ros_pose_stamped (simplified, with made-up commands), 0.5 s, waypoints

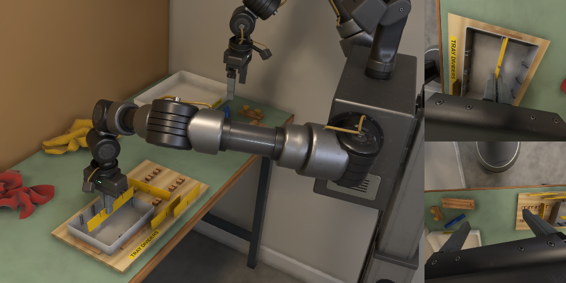R 436 -129 308, 0 0 -100, 0 100 0, 110. L 647 300 90, 0 0 -100, 98 -18 0, 2. Camera 79 1191 990, 26 -80 -54, -94 -34 6
right_pose: {position: {x: 0.4362, y: -0.1291, z: 0.3084}, orientation: {x: 0.000, y: -1.000, z: 0.000, w: 0.000}}
right_gripper: {position: 0.1100}
left_pose: {position: {x: 0.6471, y: 0.2995, z: 0.0899}, orientation: {x: 0.769, y: 0.640, z: 0.000, w: 0.000}}
left_gripper: {position: 0.0018}

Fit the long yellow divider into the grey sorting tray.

right_pose: {position: {x: 0.4359, y: -0.1296, z: 0.3087}, orientation: {x: 0.000, y: -1.000, z: 0.000, w: 0.000}}
left_pose: {position: {x: 0.6469, y: 0.3008, z: 0.0808}, orientation: {x: 0.767, y: 0.642, z: 0.002, w: -0.001}}
left_gripper: {position: 0.0000}
